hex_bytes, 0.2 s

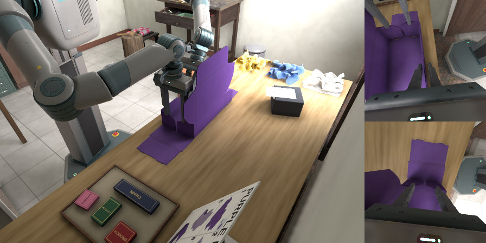R -44 533 688, 0 100 0, -81 0 59, 70. L -7 572 866, -32 84 -44, -81 0 59, 20. Base. Camera 617, -2 63 77, 100 4 0

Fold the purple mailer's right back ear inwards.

800800800800800800735800800800800800800D8A800800800
